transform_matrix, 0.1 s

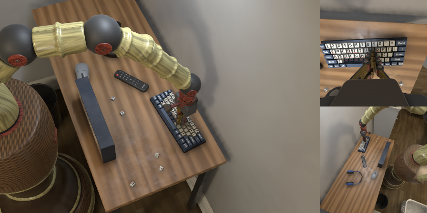R 715 33 50, 0 1 -100, 37 -93 -1, 0. Base. Camera 456 -691 1401, 11 51 -85, 99 -13 5
matrix: 0.929 0.371 0.001 0.715 0.371 -0.929 0.007 0.033 0.004 -0.006 -1.000 0.050; gripper: 0.000
base: 0.000 0.000 0.000

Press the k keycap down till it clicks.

matrix: 0.929 0.370 0.003 0.716 0.370 -0.929 0.006 0.033 0.005 -0.005 -1.000 0.054
